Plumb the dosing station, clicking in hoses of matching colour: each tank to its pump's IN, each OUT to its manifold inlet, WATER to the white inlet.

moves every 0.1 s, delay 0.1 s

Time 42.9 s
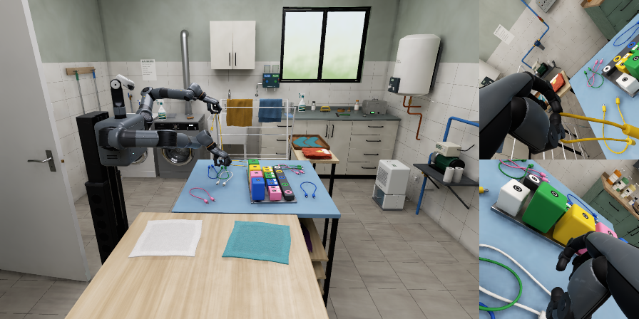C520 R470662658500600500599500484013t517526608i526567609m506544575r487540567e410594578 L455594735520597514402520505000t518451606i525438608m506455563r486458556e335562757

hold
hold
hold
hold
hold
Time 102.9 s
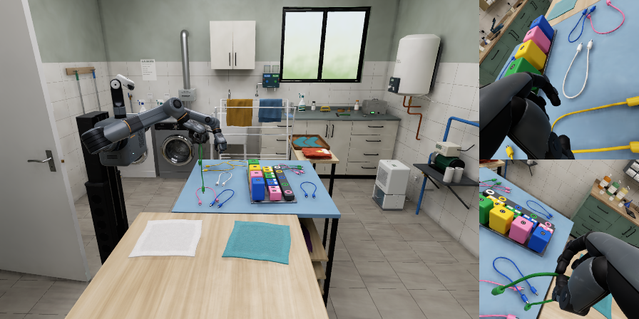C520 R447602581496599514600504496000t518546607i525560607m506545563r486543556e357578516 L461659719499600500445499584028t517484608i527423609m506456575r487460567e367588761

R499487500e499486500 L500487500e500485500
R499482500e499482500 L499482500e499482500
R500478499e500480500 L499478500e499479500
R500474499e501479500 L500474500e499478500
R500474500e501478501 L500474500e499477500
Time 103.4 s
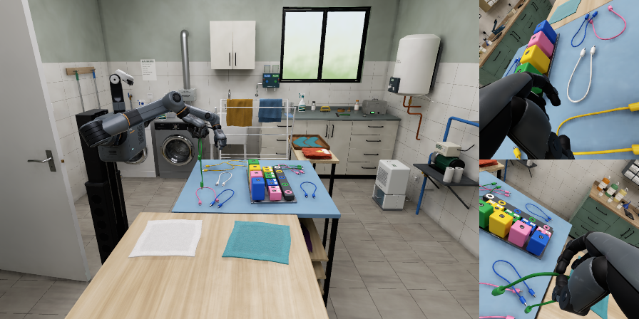C520 R447594581497599514600504496000t518546607i525560607m506545563r486543556e357570517 L461651719500600500445499584028t517484608i527423609m506456575r487460567e367580761

R500478500e501480500 L500479500e499480500
R500481500e500480500 L500481500e500481500
R500480501e500480500 L500480500e500480500
R499480500e500481500 L500480500e499480500
R499481500e500481500 L499482500e499481500
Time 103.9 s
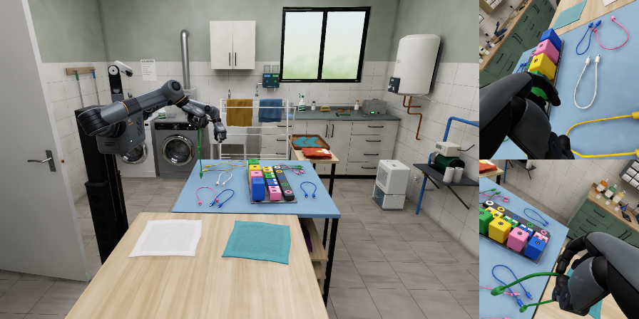C520 R448581581496599514600504496000t518546607i525560607m506545563r486543556e358558517 L461639719500600500445499584028t517484608i527423609m506456575r487460567e367568761

R500482500e500481500 L500482500e500481500
R500480500e500480500 L500480500e499480500
R500480500e500480500 L500480500e499480500
R500480500e500480500 L500480500e499480500
R500481500e500481500 L500480500e499480500
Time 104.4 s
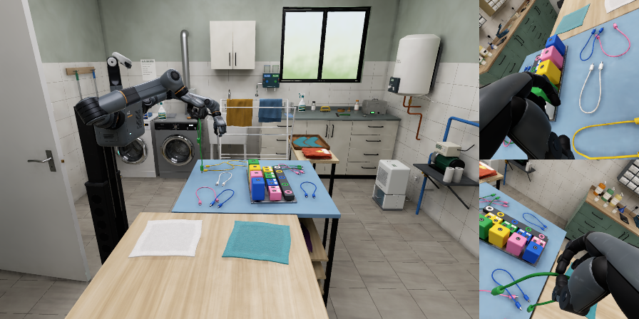C520 R447571581496599514600504496000t518546607i525560607m506545563r486543556e358548517 L461628719500600500445499584028t517484608i527423609m506456575r487460567e367558761

R500481500e500481500 L500481500e499481500
R499481500e500481500 L500481500e499481500
R499480500e500481500 L500481500e499481500
R500482500e500481500 L500482500e499481500
R500481500e500481500 L499482500e499481500
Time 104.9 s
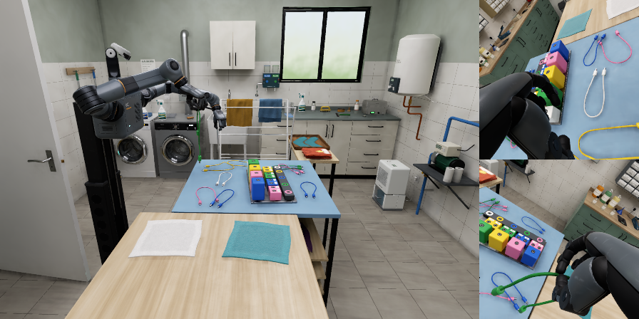C520 R447560581496599514600504496000t518546607i525560607m506545563r486543556e358537517 L461617719500600500445499584028t517484608i527423609m506456575r487460567e367547761

R500480500e500481500 L500481500e499481500
R500481500e500481500 L500481500e500482500
R500482500e500482500 L500482500e500482500
R500483500e500483500 L500483500e499482500
R500485500e499483499 L500485500e500483500
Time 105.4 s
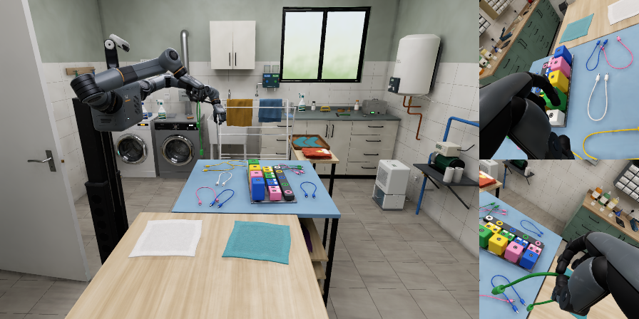C520 R448550581496599514600504496000t518546607i525560607m506545563r486543556e358527517 L461607719500600500445499584028t517484608i527423609m506456575r487460567e367537761

R499490500e498484499 L500489500e500486500
R499495500 Le500492500
hold
hold
hold
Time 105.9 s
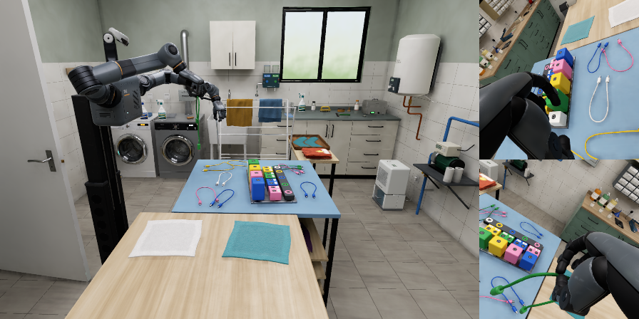C520 R447546581496599514600504496000t518546607i525560607m506545563r486543556e357521516 L461603719499600500445499584028t517484608i527423609m506456575r487460567e367531761

hold
hold
hold
hold
R500500500
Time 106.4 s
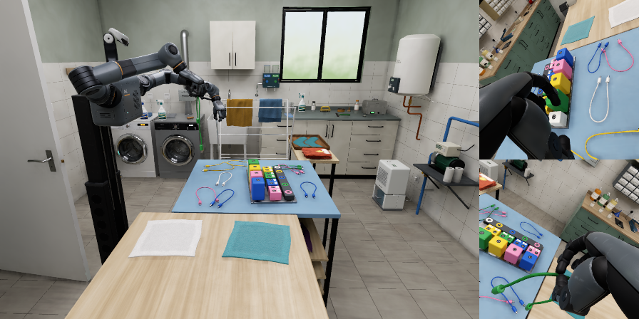C520 R447545581496599514600504496000t518546607i525560607m506545563r486543556e357521517 L461603719500600500445499584028t517484608i527423609m506456575r487460567e367531761

hold
hold
hold
hold
hold
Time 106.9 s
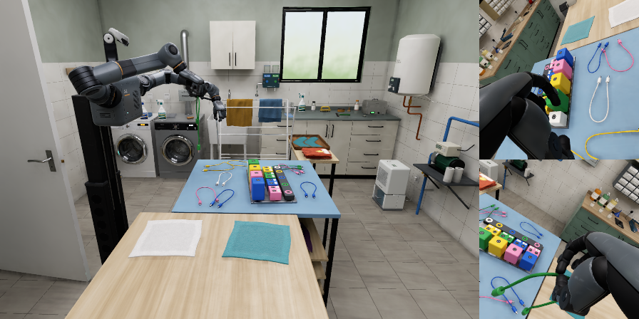C520 R448546581496599514600504496000t518546607i525560607m506545563r486543556e357521517 L461603719499600500445499584028t517484608i527423609m506456575r487460567e367531761

hold
hold
hold
hold
hold
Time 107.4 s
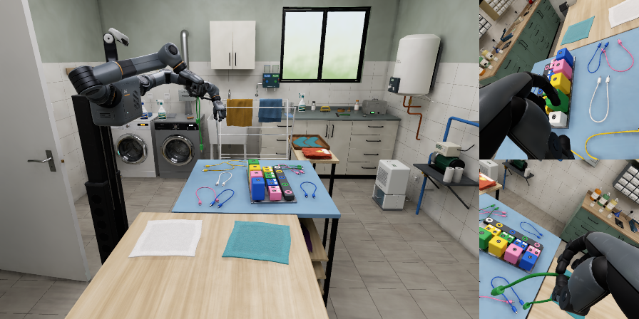C520 R447546581496599514600504496000t518546607i525560607m506545563r486543556e357521517 L461603719500600500445499584028t517484608i527423609m506456575r487460567e367531761

hold
hold
hold
hold
hold
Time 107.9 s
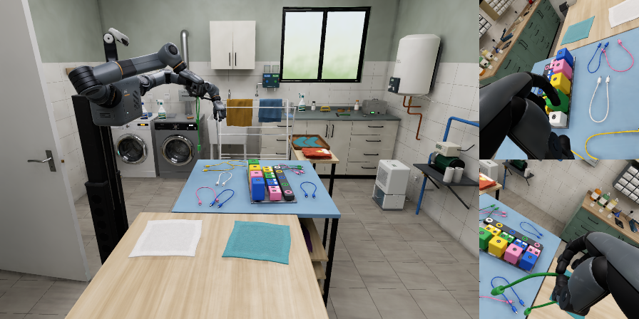C520 R447546581496599514600504496000t518546607i525560607m506545563r486543556e357521517 L461603719500600500445499584028t517484608i527423609m506456575r487460567e367531761

hold
hold
hold
hold
hold
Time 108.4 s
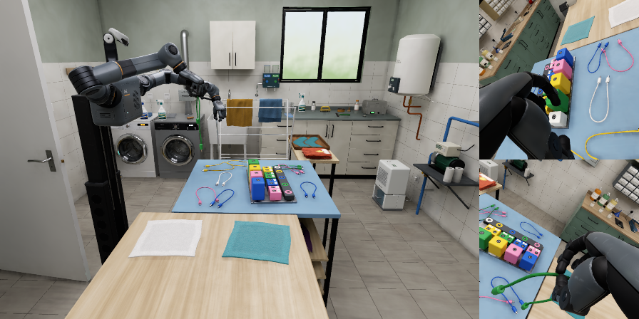C520 R447546581496599514600504496000t518546607i525560607m506545563r486543556e357521517 L461603719499600500445499584028t517484608i527423609m506456575r487460567e367531761

hold
hold
hold
hold
hold
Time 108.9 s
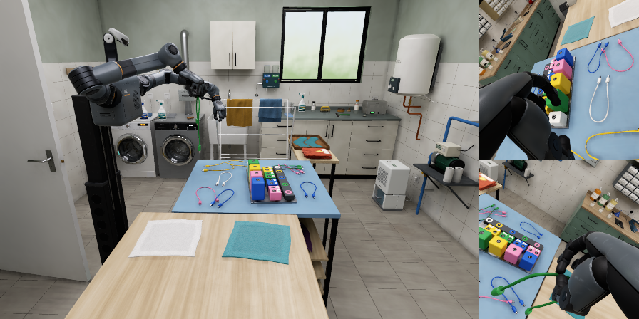C520 R447546581496599514600504496000t518546607i525560607m506545563r486543556e357521517 L461603719500600500445499584028t517484608i527423609m506456575r487460567e367531761

hold
hold
hold
hold
hold
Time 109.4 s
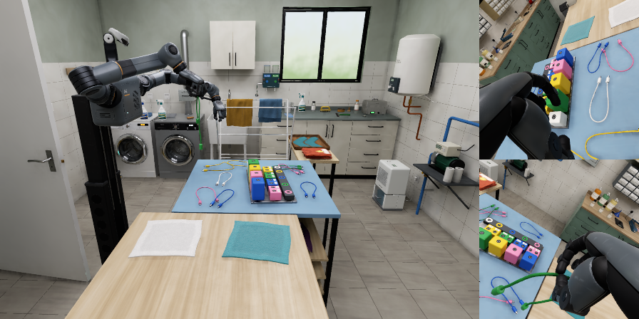C520 R447546581496599514600504496000t518546607i525560607m506545563r486543556e357521517 L461603719499600500445499584028t517484608i527423609m506456575r487460567e367531761

hold
hold
hold
hold
hold
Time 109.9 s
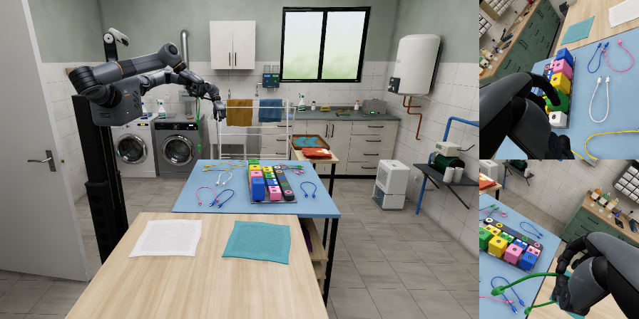C520 R447546581496599514600504496000t518546607i525560607m506545563r486543556e357521517 L461603719500600500445499584028t517484608i527423609m506456575r487460567e367531761

hold
hold
hold
hold
hold
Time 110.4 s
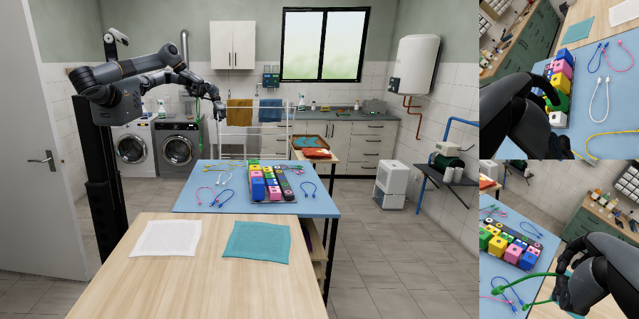C520 R447546581496599514600504496000t518546607i525560607m506545563r486543556e357521517 L461603719500600500445499584028t517484608i527423609m506456575r487460567e367531761

hold
hold
hold
hold
hold
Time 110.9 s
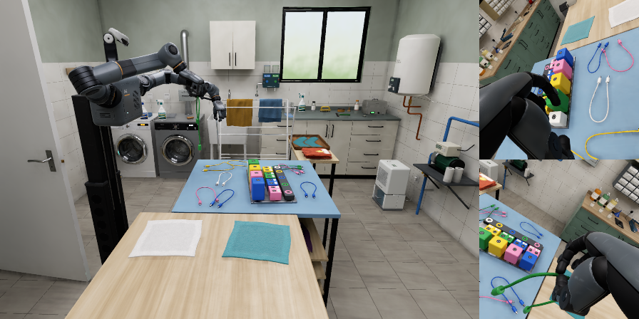C520 R447546581496599514600504496000t518546607i525560607m506545563r486543556e357521517 L461603719500600500445499584028t517484608i527423609m506456575r487460567e367531761

hold
hold
hold
hold
hold
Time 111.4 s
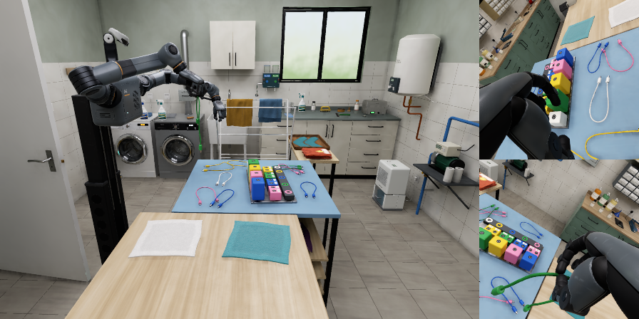C520 R447546581496599514600504496000t518546607i525560607m506545563r486543556e357521517 L461603719500600500445499584028t517484608i527423609m506456575r487460567e367531761

hold
hold
hold
hold
hold
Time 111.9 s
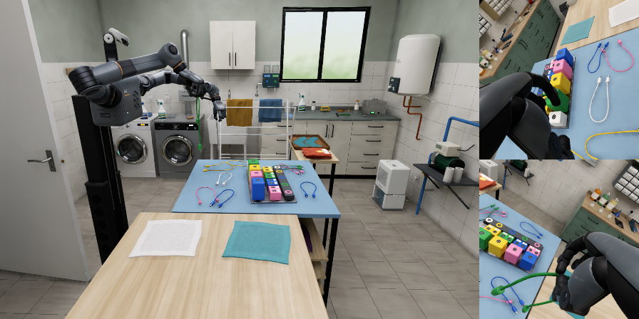C520 R447546581496599514600504496000t518546607i525560607m506545563r486543556e357521517 L461603719500600500445499584028t517484608i527423609m506456575r487460567e367531761

hold
hold
hold
hold
hold
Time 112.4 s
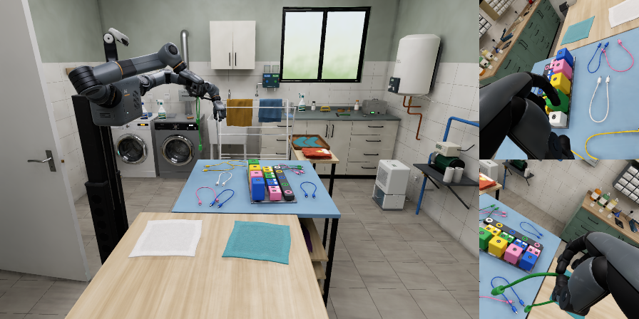C520 R447546581496599514600504496000t518546607i525560607m506545563r486543556e357521517 L461603719500600500445499584028t517484608i527423609m506456575r487460567e367531761

hold
hold
hold
hold
hold
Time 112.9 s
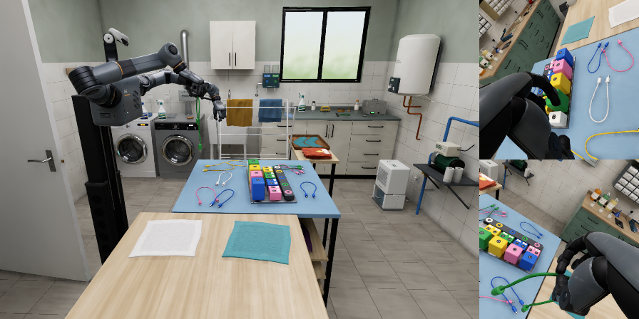C520 R447546581496599514600504496000t518546607i525560607m506545563r486543556e357521517 L461603719500600500445499584028t517484608i527423609m506456575r487460567e367531761

hold
hold
hold
hold
hold
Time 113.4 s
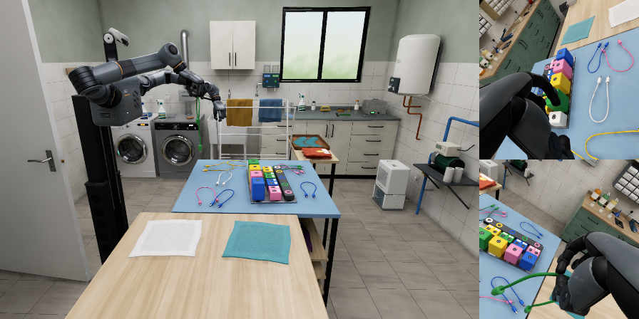C520 R447546581496599514600504496000t518546607i525560607m506545563r486543556e357521517 L461603719500600500445499584028t517484608i527423609m506456575r487460567e367531761

hold
hold
hold
hold
hold
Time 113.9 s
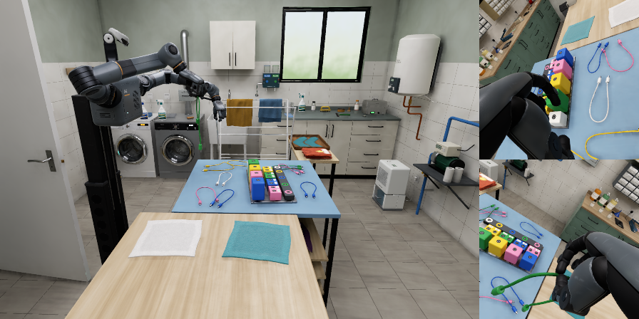C520 R447546581496599514600504496000t518546607i525560607m506545563r486543556e357521517 L461603719500600500445499584028t517484608i527423609m506456575r487460567e367531761

hold
hold
hold
hold
hold
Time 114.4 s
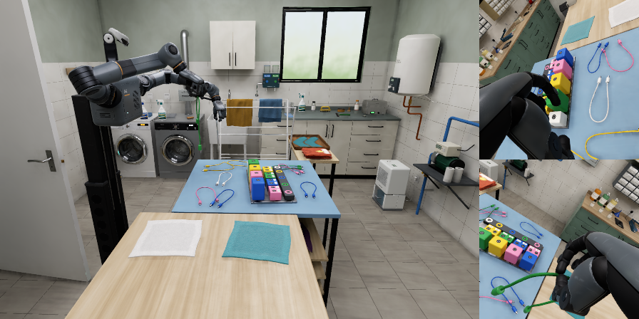C520 R447546581496599514600504496000t518546607i525560607m506545563r486543556e357521517 L461603719500600500445499584028t517484608i527423609m506456575r487460567e367531761

hold
hold
hold
hold
hold
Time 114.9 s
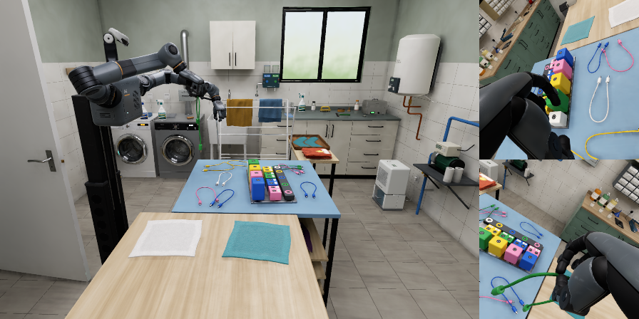C520 R447546581496599514600504496000t518546607i525560607m506545563r486543556e357521517 L461603719500600500445499584028t517484608i527423609m506456575r487460567e367531761

hold
hold
hold
hold
hold
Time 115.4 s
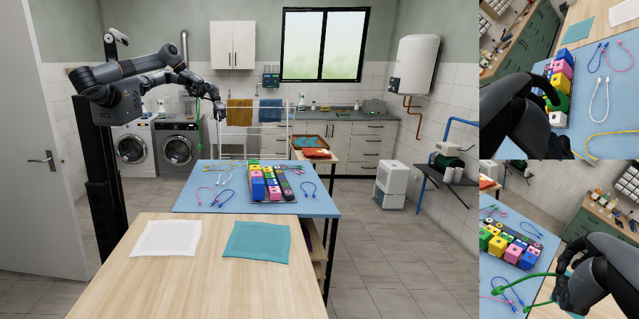C520 R447546581496599514600504496000t518546607i525560607m506545563r486543556e357521517 L461603719500600500445499584028t517484608i527423609m506456575r487460567e367531761

Lt500501500i500499501
Lt500504506i500494508m500499509r500501504
Lt500513513i501484515m500490530r500500521
Lt500523513i502479513m500461545r499476547
Lt500523508i502480506m500446539r496442549
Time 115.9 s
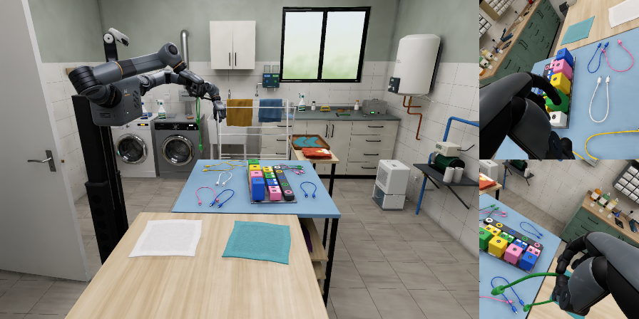C520 R447546581496599514600504496000t518546607i525560607m506545563r486543556e357521517 L461603719499600500445499584037t517489615i527415618m506456587r487462573e367531761

Lm500450519r495440531
Lt500507499i501495499m500470503r496456507
Lm500486499r498481498
Li500499500r499491499
Lm500498500
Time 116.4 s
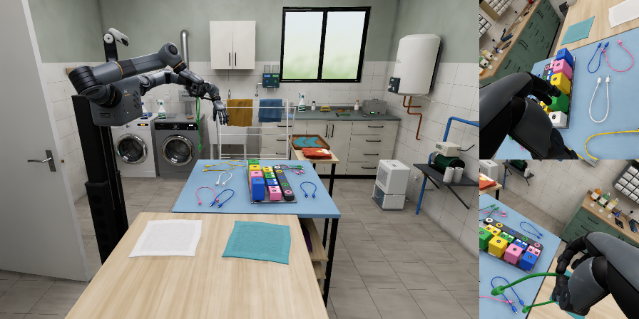C520 R447546581496599514600504496000t518546607i525560607m506545563r486543556e357521517 L461603719499600500445499584096t517512622i529395623m506395625r482397622e367531761

hold
L500500500500500499500
L503499501501499498500
L506499503502499496500
L509499503503499494500
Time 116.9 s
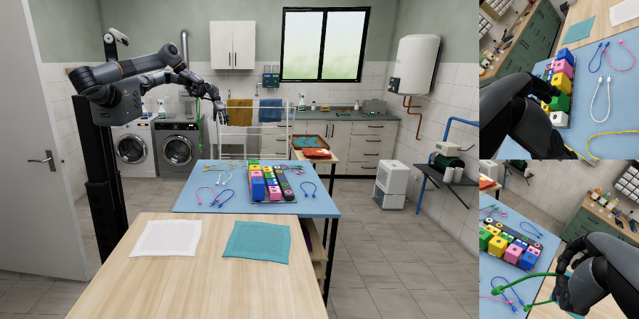C520 R447546581496599514600504496000t518546607i525560607m506545563r486543556e357521517 L462603719501600501445500583096t517513622i529394623m506393625r482393621e367531761

L512497503505498493500
L515495503505498491500
L518493502505498488500e499503501
L520489501506498486500e496504502
L521485498505499484500e498502501
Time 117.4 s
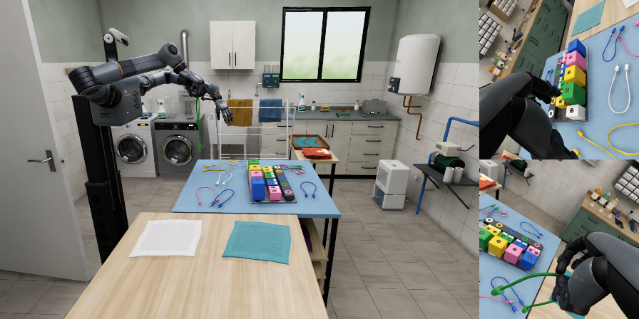C520 R447546581496599514600504496000t518546607i525560607m506545563r486543556e357521516 L470600721516598509443502582096t517513622i529394623m506393625r482393621e367532761

L522480494504500482500e498503501
L522474489504502480500e498502501
L520469484502503478500e498503501
L517463477500505477500
L512458470498507477500
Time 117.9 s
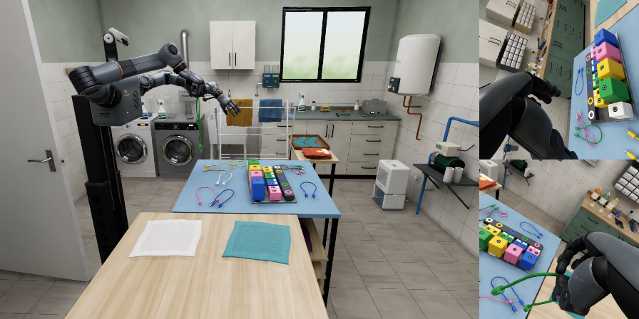C520 R447546581496599514600504496000t518546607i525560607m506545563r486543556e357521516 L483587716549586515447515583096t517513622i529394623m506393625r482393621e366533762

L506453464496510478500
L498450458494512479500e498504501
L490447454493514480500e496503502
L481447452492515483500e496503502
L472448451491517486500e498504501
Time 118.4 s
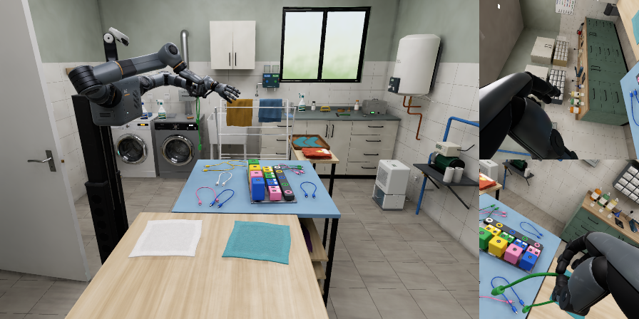C520 R447546581496599514600504496000t518546607i525560607m506545563r486543556e357521516 L485561695580560496475539589096t517513622i529394623m506393625r482393621e365535762

L465452452490519489500e498505501
L459459456492519493500e497503501
L455465461494519497500e497505502
L452473466498518500500e498505501
L453484472501516502500e498504500
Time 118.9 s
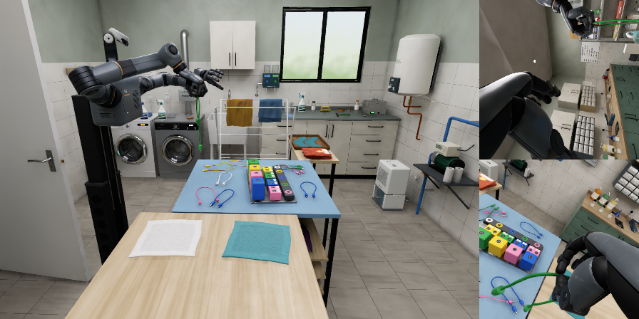C520 R447546581496599514600504496000t518546607i525560607m506545563r486543556e357521517 L465536668581543461512553584096t517513622i529394623m506393625r482393621e363536763

L455492478503514504500e497503500
L459500483506511505500e498505500
L464506489508508506500e497505501
L470510494509505507500e497502500
L476514498510502507500e497503501
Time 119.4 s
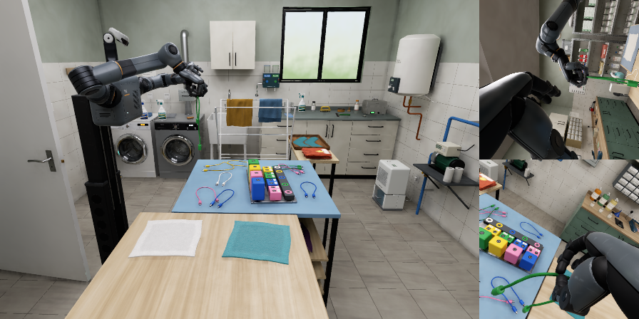C520 R447545581496599514600504496000t518546607i525560607m506545563r486543556e357521516 L441533656567553448527547584096t517513622i529394623m506393625r482393621e361538764

L482515502511498507500e498504501
L488515505510496506500e497502501
L492514507509495506500e497502502
L494513508508494505500e497502501
L497510508507494504500e499501500
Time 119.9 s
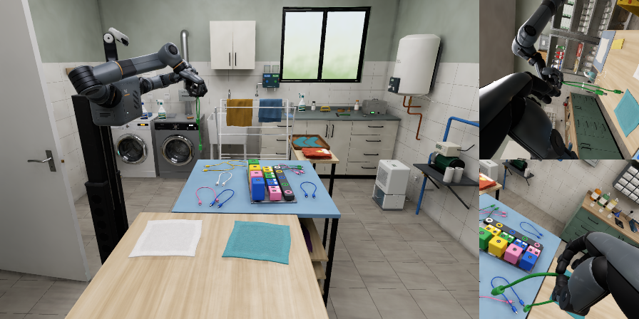C520 R447546581496599514600504496000t518546607i525560607m506545563r486543556e357521516 L432542658561570462519533592096t517513622i529394623m506393625r482393621e359540764

L499508508506494503500e499500500
L500506507504495502500e498500500
L500505505503496502500e498501502
L500503503502497501500e500501500
hold
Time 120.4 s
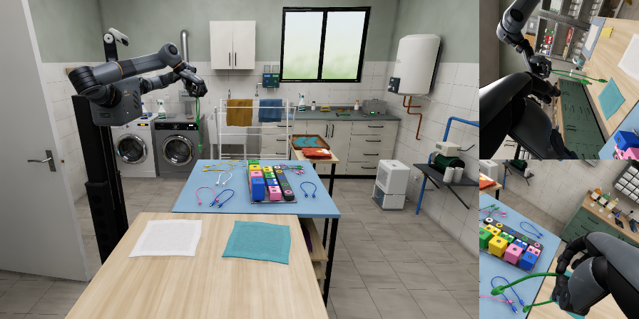C520 R447546581496599514600504496000t518546607i525560607m506545563r486543556e357521516 L432547663561576476507525597096t517513622i529394623m506393625r482393621e358540765

hold
hold
L500500501
hold
hold
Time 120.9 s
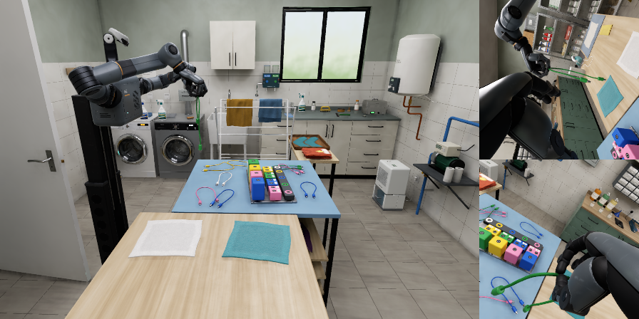C520 R447546581496599514600504496000t518546607i525560607m506545563r486543556e357521517 L432547663561576477506524597096t517513622i529394623m506393625r482393621e358541765

hold
hold
hold
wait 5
Le502503499
L499500500e509518497
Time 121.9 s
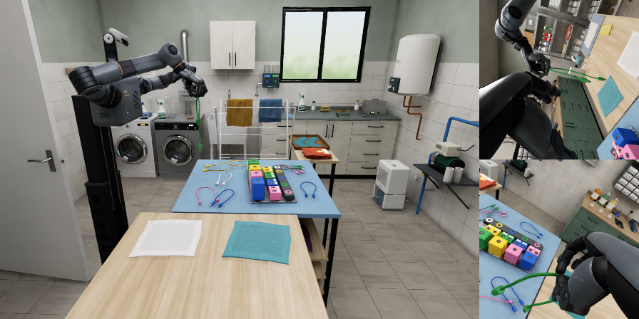C520 R447546581496599514600504496000t518546607i525560607m506545563r486543556e357521517 L432547663561576477506524597096t517513622i529394623m506393625r482393621e358541765

Le514531495
Le518537491
Le519538488
Le519537485
Le518536483
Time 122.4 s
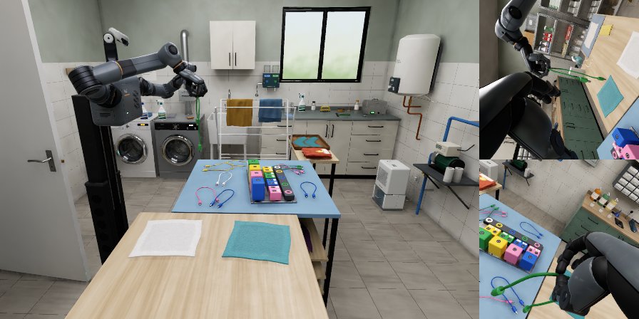C520 R447546581497599514600504496000t518546607i525560607m506545563r486543556e357521516 L432547663561576477506524597096t517513622i529394623m506393625r482393621e365556761

L499500500e518536479
Le517535476
Le517532473
L500500501e516530471
Le516529468
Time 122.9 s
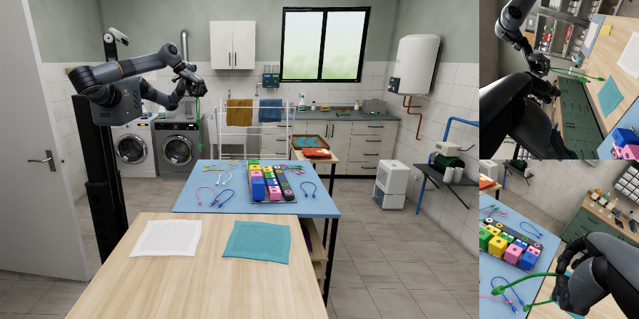C520 R447545581497599514600504496000t518546607i525560607m506545563r486543556e357521516 L432547663561576477506524597096t517513622i529394623m506393625r482393621e375576749

L500501500e515526467
Le510516477
hold
hold
hold
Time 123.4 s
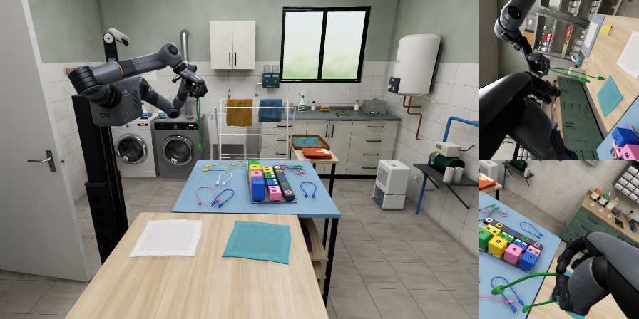C520 R448546581496599514600504496000t518546607i525560607m506545563r486543556e357521517 L432547663561576477506524597096t517513622i529394623m506393625r482393621e381587736

hold
hold
B500500503
B500500509
B500500517
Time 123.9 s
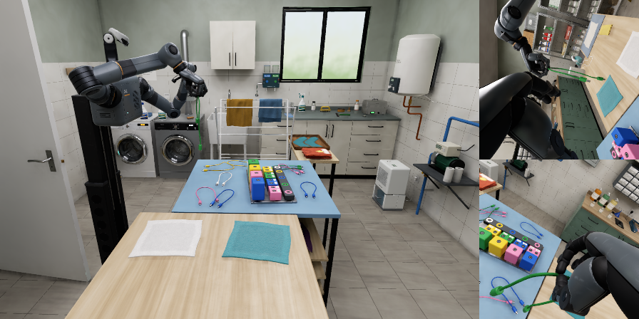C520 R448546582496599514600504497000t518546607i525560607m506545563r486543556e357521517 L432547664561576478505524597096t517513622i529394623m506393625r482393621e381587737

B500500526
L499500503 B500500534
R500499503 B500500541
B500500547
B500500553
